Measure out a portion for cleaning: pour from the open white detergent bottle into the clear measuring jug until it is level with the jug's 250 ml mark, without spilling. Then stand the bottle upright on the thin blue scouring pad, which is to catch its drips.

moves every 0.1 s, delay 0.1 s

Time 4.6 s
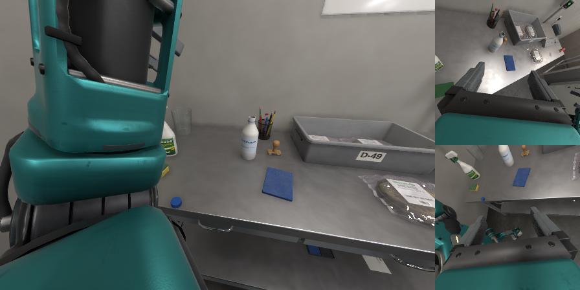C530 R565520260471566570595529512094e610537179 L472503354572561534565460435094e491462291

hold
R501503504500501500500 L504504503501500500500
R501508510500502500500 L510509507503500501500
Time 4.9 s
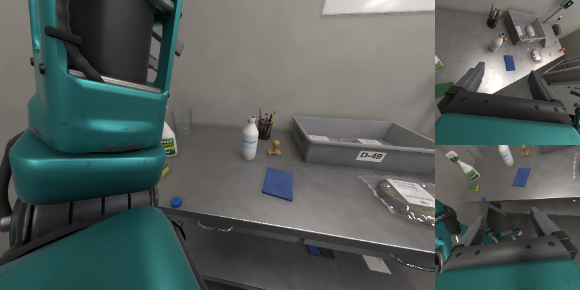C530 R565520260471566570595529511094e610537179 L473504354572560534565460435094e491462291

R502514518501503500500 L518516512505499502500
R503519525501504500500 L525523516507499502500
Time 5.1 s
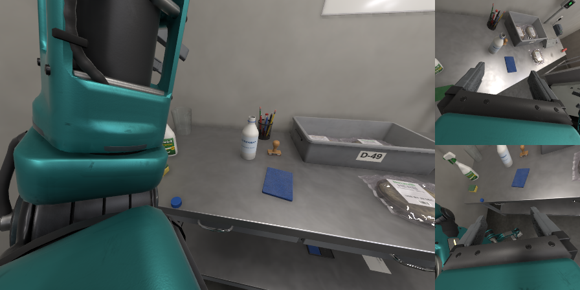C530 R565523263473566570595529510094e610537180 L475506356571560536565462434094e493462291

R503523529501505501500 L529528519508500501500
R503526532501506501500 L530531520508500501500
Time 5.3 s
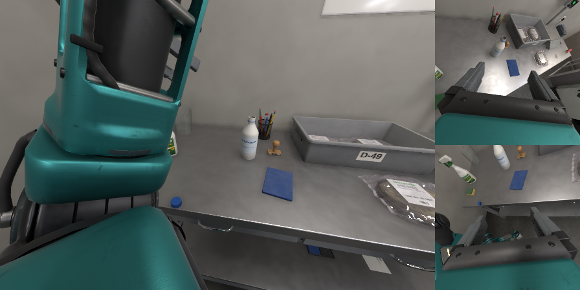C530 R566527269475565572595529507094e610539182 L482512360570559540566467432094e497464292

R503528533502506501500 L530533520507500501500
R503529533502507502500 L530533519506500500500
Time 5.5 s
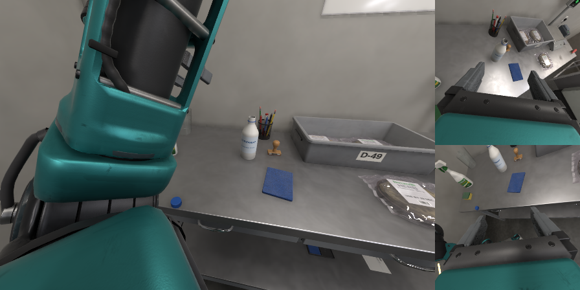C530 R566534276478564573595530503094e610542185 L488519365570557543566472430094e502466293

R502530533502507502500 L529534519506500499500
R501530532502507502500 L528535518506500499500
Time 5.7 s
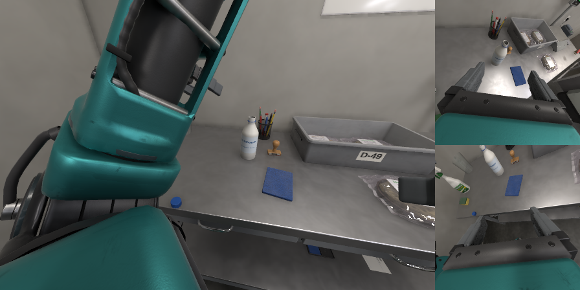C530 R567540284480563575595532498094e609546189 L495527369570555546566475429094e506469296

R501531531501508503500 L527537517505500499500
R500532530501508503500 L527537517505500498500e510515519
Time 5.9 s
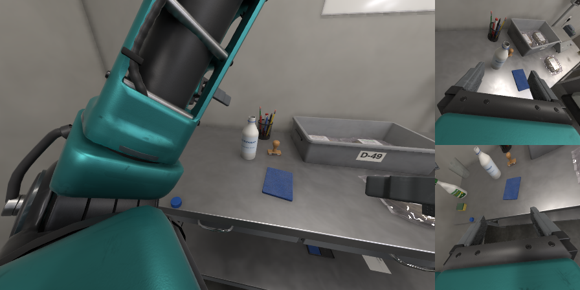C530 R567547291483562577594534493094e608550193 L501535373571552548566477428094e509472300

R499532530501508502500 L525538516506500498500e508517521
R499532529501509502500 L523539515506501499500e509520523
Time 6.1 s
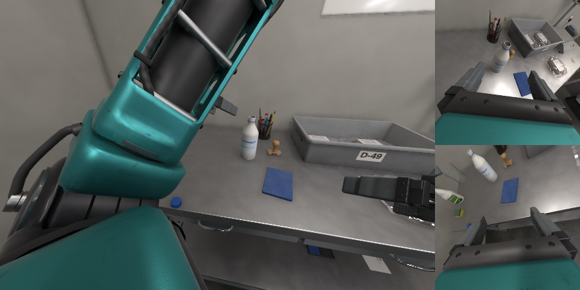C530 R567556299488561578592536487094e605556199 L509545378572548550565480427094e512478306

R499533528501509503500 L522541514507501499500e509524525
R499535527500509503500 L521542513508501499500e510528525
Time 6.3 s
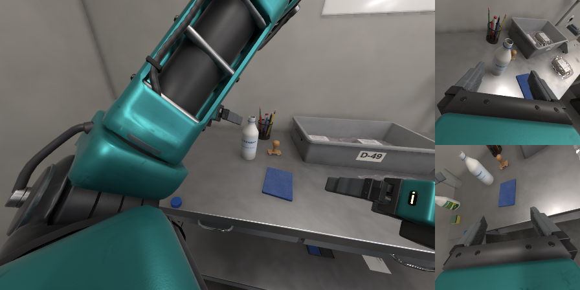C530 R566563306492560579590538481094e602561202 L514555381572545552564484425094e515483312

R498533525500509502500 L518541512509501500500e510530523
R497529522500509502500 L514539510511500501500e510532521
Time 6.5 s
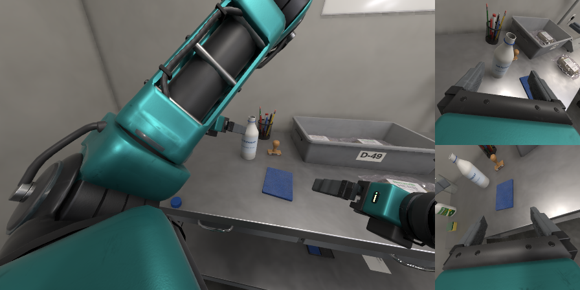C530 R566569310495561579589539476094e601563204 L517562383573543554564487424094e516487315

R498524517500507502500 L510532507511500501500e508529517
R499518512500505501500 L506523505508500501500
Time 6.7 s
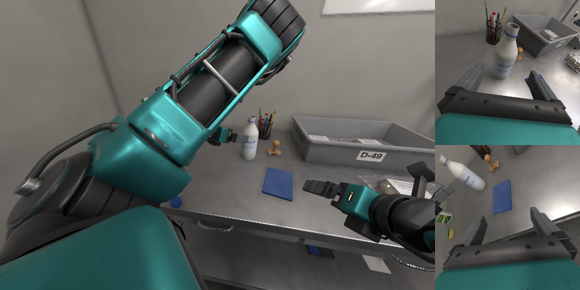C530 R565576315499561580586541469094e596568209 L520572385572538558564496423094e519497321

R499511507 L503514502505500501500
R499504503500501500500
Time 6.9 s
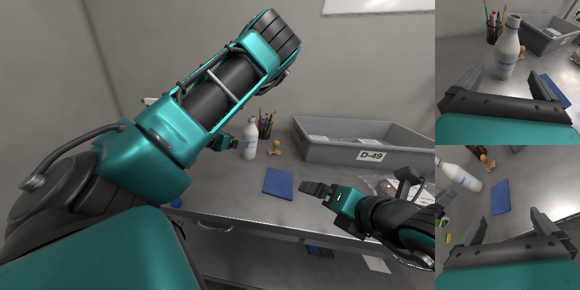C530 R565579317501561580585541468094e595569210 L521575386572536559564499423094e519499322

hold
hold
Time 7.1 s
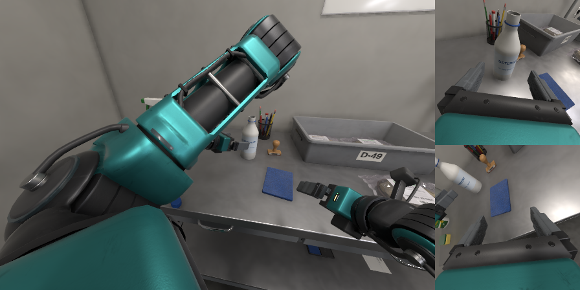C530 R565579318501561580585541467094e595569211 L521575386572535560564500423094e520500323

L501501501
L504507505
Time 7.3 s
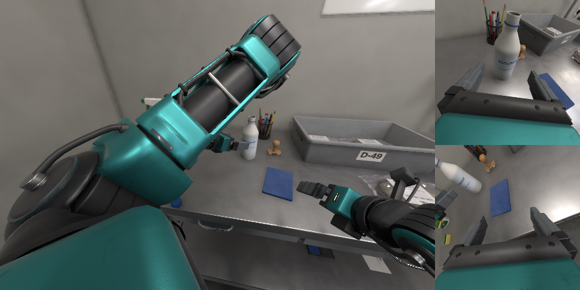C530 R565579317501561580585541467094e595569211 L521575386572536560564500423094e520500323

L508514510501501499500
L514520516502501498500
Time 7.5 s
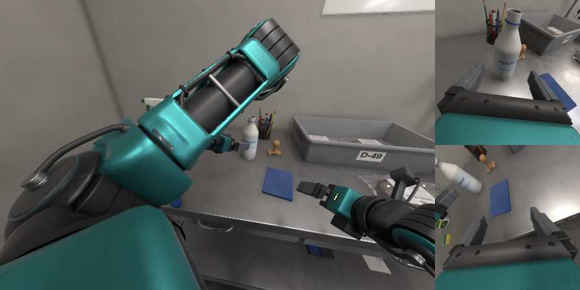C530 R565579317501561580585541467094e595569211 L522577388572535560564500423094e520502323

L519523520502501498500e499522513
L524521522501501498500e499521511
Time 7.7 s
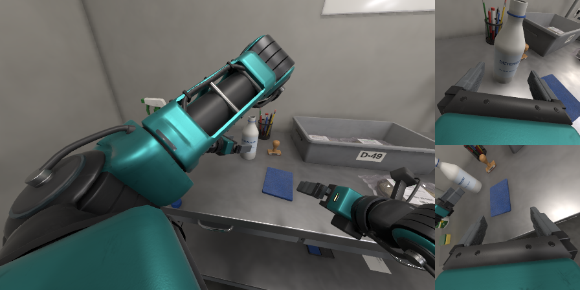C530 R565579317501561580585541467094e595569211 L526582391573533559563500422094e520506326

L525517522e500517507
L523512519501500499500
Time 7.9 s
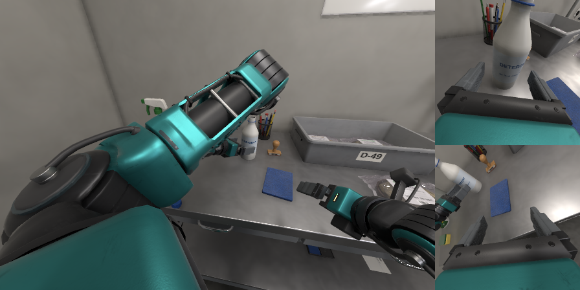C530 R565579317501561580585541467094e595569211 L532587397574532559562500422094e520511328

L519507515
L515504512
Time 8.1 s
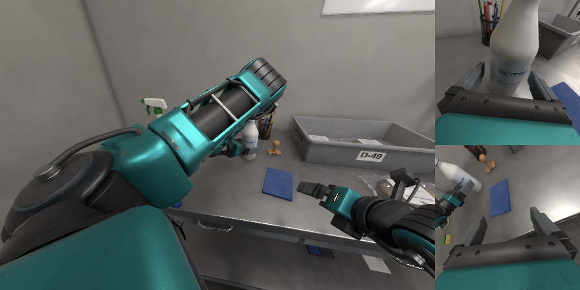C530 R565579317501561580585541467094e595569211 L536589401575530559562500422094e520514329

L513502510
L508501505
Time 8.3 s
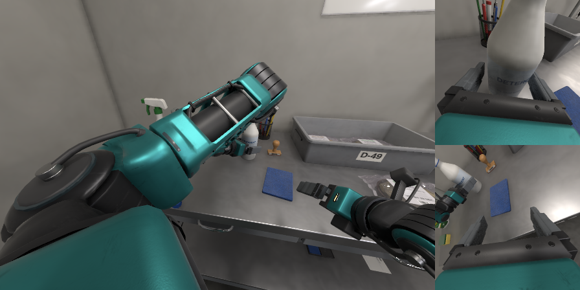C530 R565579317501561580585541467094e595569211 L540590403575530559562500422094e521516329

hold
L500500500
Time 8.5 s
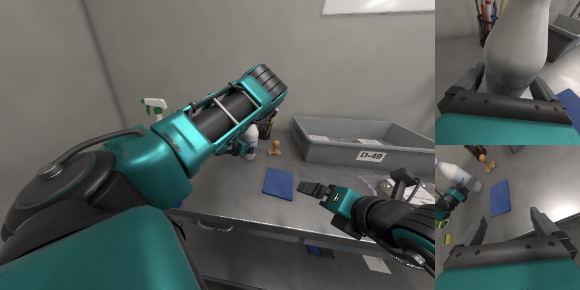C530 R565579317501561580585541467094e595569211 L541590404575531559562500422094e521517329

hold
L500500500500500500460
L500500500500500500460
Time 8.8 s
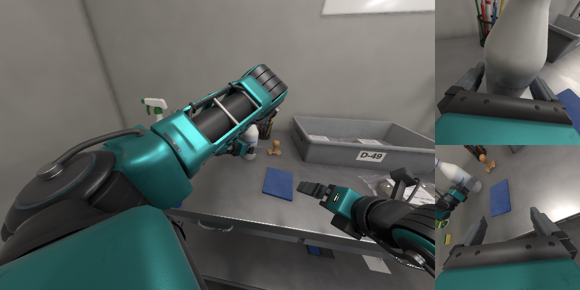C530 R565579317501561580585541467094e595569211 L541590404574531559562500422094e521517329

L500500500500500500460
hold
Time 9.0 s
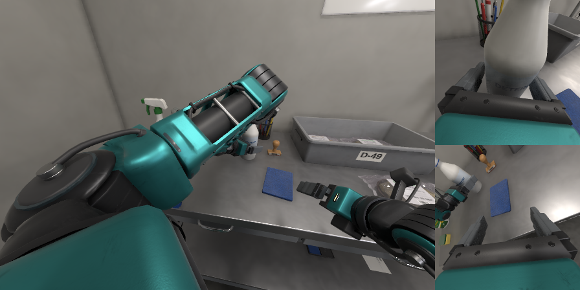C530 R565579317501561580585541467094e595569211 L541590404574531559562500422089e521517329

L500500500500500500460
L500500500500500500460
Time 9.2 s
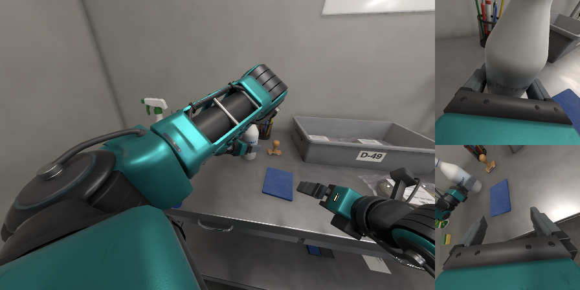C530 R565579317501561580585541467094e595569211 L541590404574531559562500422076e521517329

L499498501500500501490
L496491504500499501490
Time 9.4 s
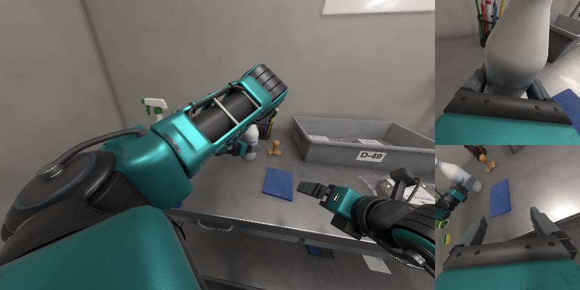C530 R565579317501561580585541467094e595569211 L541590404574531559562500422076e521517329

L492481510500498500490
L484474520500496500500e489484504
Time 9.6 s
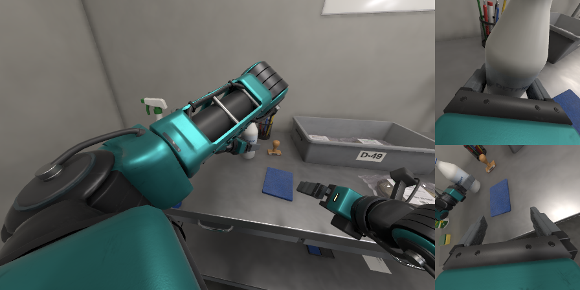C530 R565579317501561579585541467094e595569210 L539586406573532560564500423076e521514329

L476473529499494500500e484486509
L470476536499492500500e482490511
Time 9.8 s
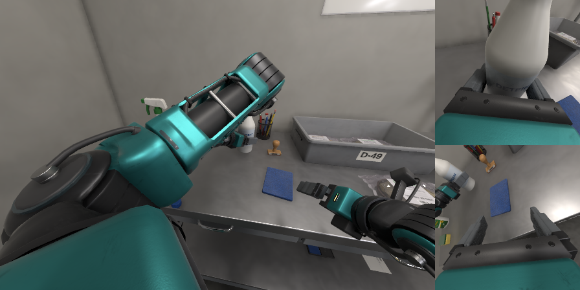C530 R565579317501561580585541467094e595569211 L535582411571532563566500425076e519512330

L468479540500491500500e481495513
L468482541500491499500e480500515
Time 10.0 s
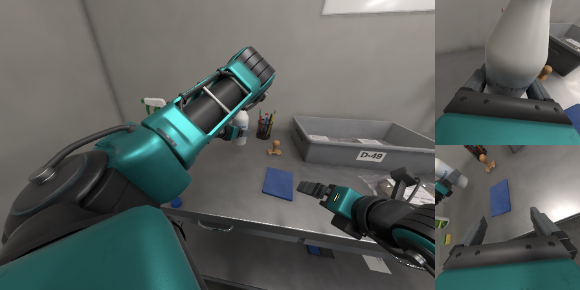C530 R565579317501561580585541467094e595569211 L528577419567533567571499429076e515510332

L467485542499490499500e479503515
L467488543499488499500e480506514
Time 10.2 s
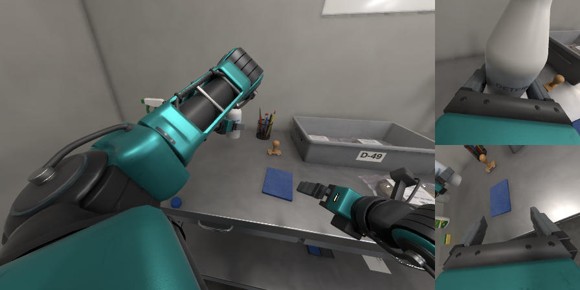C530 R565579317501561580585541467094e595569210 L521574429563532571575499434076e510510335

L468489544499487499500e480509514
L468490545499486499500e480512514
